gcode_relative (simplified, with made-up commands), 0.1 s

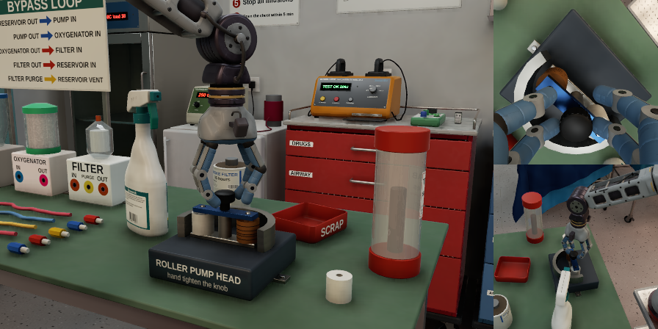R 643 -234 139, 0 0 -100, -72 69 0, 35, tips 18 -26 147, 18 25 147, -18 23 147, -18 -24 147. Base. Camera -42 -624 352, 87 45 -20, 46 -89 0

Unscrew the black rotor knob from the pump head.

G91 G1 X0.0 Y0.0 Z0.0 A0.0 B0.0 C-0.9 S38.5
M100 (middle) 0.0 1.9 0.2
M100 (ring) 0.0 -1.5 0.1
